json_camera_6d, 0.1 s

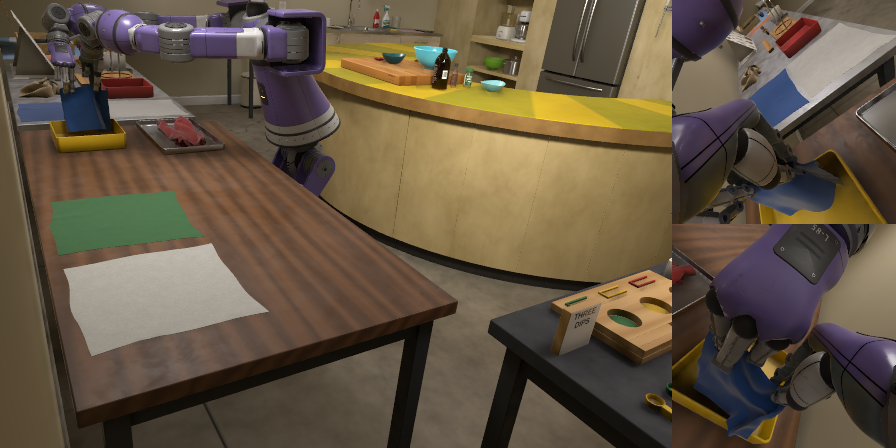R -828 -417 1657, -14 92 38, 51 39 -76, 0, tips 16 35 125, 25 48 125, 6 50 125, -10 43 56. L -759 -433 1694, -13 92 38, 51 39 -76, 0, tips 12 -35 124, 23 -48 125, 6 -50 126, -10 -43 56. Base. Camera 1409, 8 -91 -41
{"right": {"position": [-0.828, -0.417, 1.657], "rotation": [0.847, -0.086, 0.525, 0.513, 0.394, -0.763], "gripper": 0.000, "thumb": [0.016, 0.035, 0.125], "index": [0.025, 0.048, 0.125], "middle": [0.006, 0.050, 0.125], "ring": [-0.010, 0.043, 0.056]}, "left": {"position": [-0.759, -0.433, 1.694], "rotation": [0.848, -0.092, 0.522, 0.513, 0.390, -0.764], "gripper": 0.000, "thumb": [0.012, -0.035, 0.124], "index": [0.023, -0.048, 0.125], "middle": [0.006, -0.050, 0.126], "ring": [-0.010, -0.043, 0.056]}, "base": [0.000, 0.000, 0.000]}

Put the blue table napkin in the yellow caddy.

{"right": {"position": [-0.834, -0.416, 1.666], "rotation": [0.846, -0.085, 0.526, 0.514, 0.396, -0.761], "gripper": 0.000, "thumb": [0.016, 0.051, 0.120], "index": [0.022, 0.041, 0.122], "middle": [0.006, 0.045, 0.122], "ring": [-0.010, 0.043, 0.056]}, "left": {"position": [-0.764, -0.432, 1.704], "rotation": [0.846, -0.089, 0.525, 0.514, 0.394, -0.762], "gripper": 0.000, "thumb": [0.016, -0.048, 0.120], "index": [0.022, -0.045, 0.124], "middle": [0.005, -0.044, 0.122], "ring": [-0.010, -0.042, 0.056]}, "base": [0.000, 0.000, 0.000]}
